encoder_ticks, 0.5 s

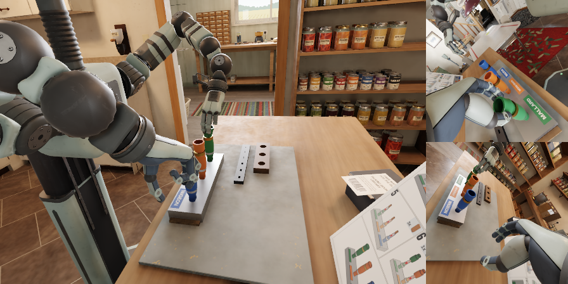R joints 149 71 52 114 61 -30 -91, 430 -274 216, 0 0 -100, 58 82 0, 39, tips 13 13 104, 20 65 105, 6 65 105, -8 33 56. L joints 137 40 44 116 24 -39 -86, 393 100 161, -14 2 -99, -3 100 3, 27, tips 12 -18 104, 20 -57 105, 4 -58 105, -9 -36 47. Torso joints 727. Base. Camera 582 -566 460, -23 86 -45, 97 22 -8
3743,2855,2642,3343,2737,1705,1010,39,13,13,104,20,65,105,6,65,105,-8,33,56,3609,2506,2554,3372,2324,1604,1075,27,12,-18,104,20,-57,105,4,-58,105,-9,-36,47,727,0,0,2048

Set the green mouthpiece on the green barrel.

3742,2854,2642,3341,2736,1704,1009,39,12,13,104,20,65,105,5,65,105,-8,33,56,3665,2556,2555,3515,2344,1813,1021,12,13,-28,102,19,-52,105,4,-53,103,-9,-35,48,727,0,0,2048
